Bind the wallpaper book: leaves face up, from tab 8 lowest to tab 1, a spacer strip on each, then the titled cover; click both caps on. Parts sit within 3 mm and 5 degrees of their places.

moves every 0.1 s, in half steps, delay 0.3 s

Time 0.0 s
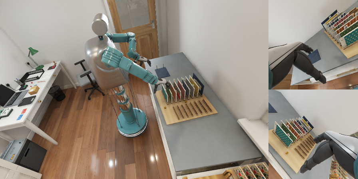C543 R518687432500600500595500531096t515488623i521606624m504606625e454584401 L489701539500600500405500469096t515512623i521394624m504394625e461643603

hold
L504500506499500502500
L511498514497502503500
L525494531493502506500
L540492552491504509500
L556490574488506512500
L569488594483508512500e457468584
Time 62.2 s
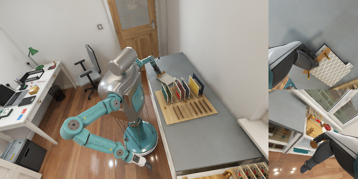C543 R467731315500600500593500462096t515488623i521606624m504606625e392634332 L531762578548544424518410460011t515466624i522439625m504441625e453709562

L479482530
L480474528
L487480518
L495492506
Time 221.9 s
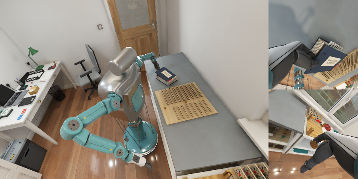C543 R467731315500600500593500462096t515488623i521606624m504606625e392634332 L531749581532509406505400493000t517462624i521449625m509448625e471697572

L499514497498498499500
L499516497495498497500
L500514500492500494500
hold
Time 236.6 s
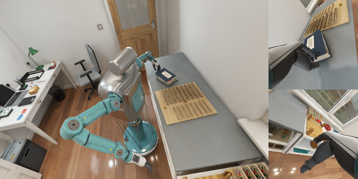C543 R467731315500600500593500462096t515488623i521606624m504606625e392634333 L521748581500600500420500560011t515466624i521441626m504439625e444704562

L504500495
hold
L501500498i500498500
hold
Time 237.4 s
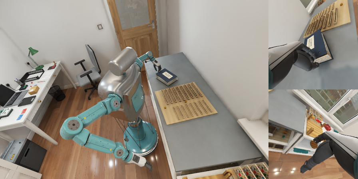C543 R467731315500600500593500462096t515488623i521606624m504606625e392634333 L523748579500600500420500560013t515466624i521438625m504439625e445705562

L497492505
hold
hold
L503496499501500503500
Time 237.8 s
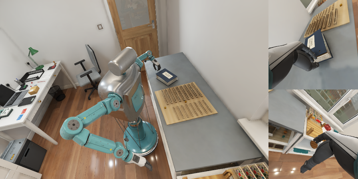C543 R467731315500600500593500462096t515488623i521606624m504606625e392634333 L522747581500600500420500560012t515466624i521439625m504439625e445704562

L508492497505500504500
L515496496508500510500
L525502494511500514500
L533502491515500520500
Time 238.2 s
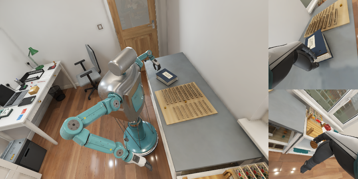C543 R467731315500600500593500462096t515488623i521606624m504606625e392634333 L522746581498600501420498560012t515466624i521439625m504439625e445703563

L539500487520500524500
L536496488518500524500
L528496491512500517500e542492515
L515502496507500510500e527506504
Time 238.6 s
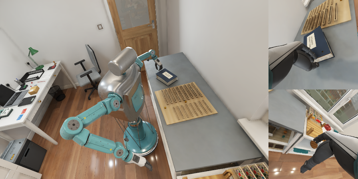C543 R467731315500600500593500462096t515488623i521606624m504606625e392634333 L528746580484598512422480559012t515466624i521439625m504439625e452698568

L508510497505500504500e514510498
L503512499e506510496
L502510501
L499508502
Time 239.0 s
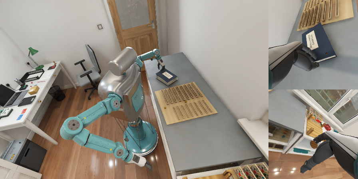C543 R467731315500600500593500462096t515488623i521606624m504606625e392634333 L532746579475595518424469558012t515466624i521439625m504439625e459698570

hold
L498502499
L500502500
L500502500
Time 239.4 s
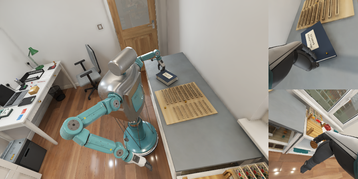C543 R467731315500600500593500462096t515488623i521606624m504606625e392634333 L532748579476595519424469557012t515466624i521439625m504439625e459699570

hold
L500492500
L501484498
L501484498
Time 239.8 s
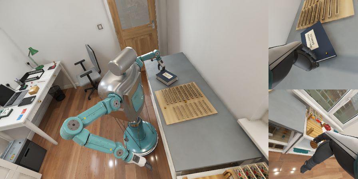C543 R467731315500600500593500462096t515488623i521606624m504606625e392634333 L532748579476595519424469558012t515466624i521439625m504439625e459699570

L500488500
hold
L500498500
hold
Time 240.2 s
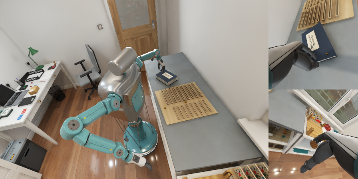C543 R467731315500600500593500462096t515488623i521606624m504606625e392634333 L532745579476595519424469557012t515466624i521439625m504439625e459698570

hold
L505500489498498499500t500506500i500494500m500494500
L509502476499498497500t500507500i500493500m500493500
L517504453498496495500
L527506433495494491500
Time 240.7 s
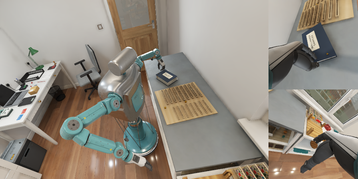C543 R467731315500600500593500462096t515488623i521606624m504606625e392634333 L532745578476595518424470557014t515467624i521438625m504438625e459698570

L536508408494492489500
L544510390492490488500t500501500
L546510380492488488500
L546510376492488488500
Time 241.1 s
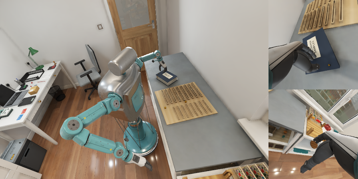C543 R467731315500600500593500462096t515488623i521606624m504606625e392634333 L538746564480597515420475555026t515473624i521432625m504433625e459702568

L546510376494488489500
L546510376494488489500
L546510376494486489500
L546510376496486489500
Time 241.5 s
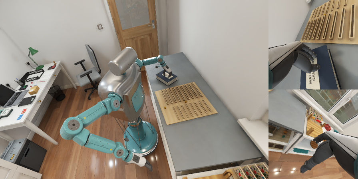C543 R467731315500600500593500462096t515488623i521606624m504606625e392634332 L548749538487599509414484548026t515474624i521432625m504432625e466708566

L544510375495486491500e576546456
L544510375495486491500e578554437
L544512375494486493500e576556421
L544512375496486494500e571554407
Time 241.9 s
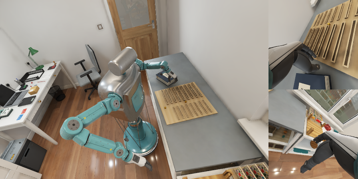C543 R467731315500600500593500462096t515488623i521606624m504606625e392634333 L558751512493600506409492540026t515474624i521432625m504432625e481715560

L543512374496486494500e565552393
L540512375496486494500
L537516383495488496500
L533518396497490497500
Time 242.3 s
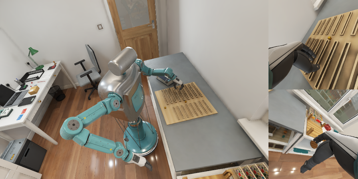C543 R467731315500600500593500462096t515488623i521606624m504606625e392634332 L567753486497600503405496530026t515474624i521432625m504432625e496727540

L524524419497492497500
L518530442499492497500
L511530467
L505524485498498499500
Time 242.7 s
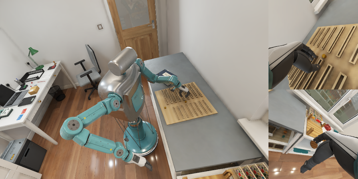C543 R467731315500600500593500462096t515488623i521606624m504606625e392634332 L574757463499600501402499522026t515474624i521432625m504432625e504732520

L502514496
hold
hold
hold
